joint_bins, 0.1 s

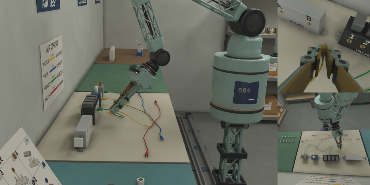R joints 79 60 141 -6 -64 -2, 197 -669 952, 23 -65 -73, -95 -32 -1, 11. Torso joints 342. Base. Camera 1775 -592 1484, -96 2 -27, 2 100 2

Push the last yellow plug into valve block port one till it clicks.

127 131 126 140 125 134 0 128 128 128 128
